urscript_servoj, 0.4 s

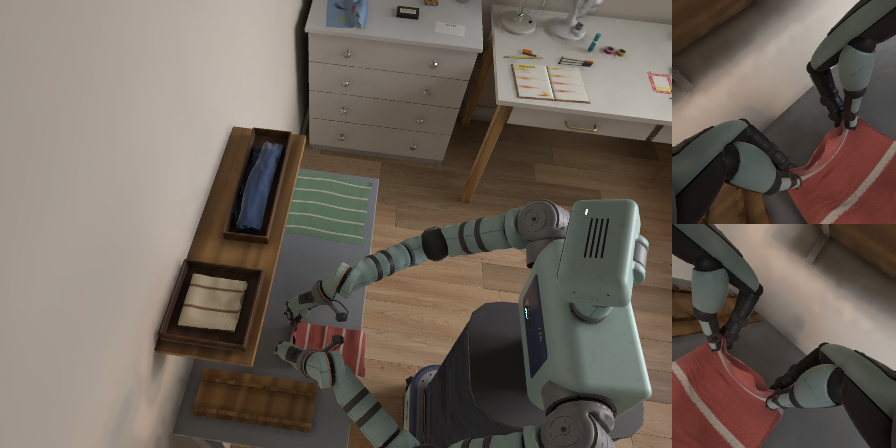R joints 48 18 -30 77 36 -63 54, 639 -58 844, 17 23 -96, 97 13 21, 0, tips 13 33 106, 18 44 106, 1 41 107. L joints 53 19 -37 72 40 -58 53, 643 29 845, 15 -24 -96, -96 21 -21, 0, tips 11 -31 106, 15 -43 106, 2 -40 106. Torso joints 245. Base. Camera 515 457 2111, 3 -55 -83, -99 -11 4
servoj([0.8309, 0.3193, -0.5295, 1.3389, 0.6319, -1.0995, 0.9402]) # right
rq_move(255) # right
set_thumb([0.013, 0.033, 0.106]) # right
set_index([0.018, 0.044, 0.106]) # right
set_middle([0.001, 0.041, 0.107]) # right
servoj([0.9178, 0.3334, -0.6424, 1.2615, 0.7048, -1.0185, 0.9213]) # left
rq_move(255) # left
set_thumb([0.011, -0.031, 0.106]) # left
set_index([0.015, -0.043, 0.106]) # left
set_middle([0.002, -0.040, 0.106]) # left
set_torso([0.245])
set_base([0.000, 0.000, 0.0000])

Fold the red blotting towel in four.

servoj([0.8597, 0.3177, -0.5313, 1.2851, 0.6520, -1.0664, 0.9049]) # right
set_thumb([0.014, 0.057, 0.097]) # right
set_index([0.016, 0.029, 0.100]) # right
set_middle([0.004, 0.032, 0.102]) # right
servoj([0.9407, 0.3215, -0.6409, 1.2132, 0.7055, -0.9991, 0.9090]) # left
set_thumb([0.015, -0.053, 0.097]) # left
set_index([0.016, -0.029, 0.100]) # left
set_middle([0.004, -0.033, 0.102]) # left
